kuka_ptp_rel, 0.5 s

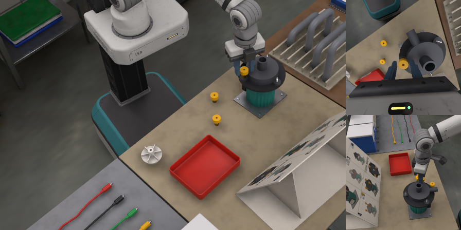R joints -11 29 84 0 67 -154, 631 115 169, 0 -1 -100, 24 97 0, 35. Torso joints 462. Camera 1514 -575 1368, -56 27 -78, 53 84 -9

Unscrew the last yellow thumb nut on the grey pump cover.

PTP_REL {A1 0.13, A2 0.05, A3 -0.04, A4 0.28, A5 0.22, A6 62.93}
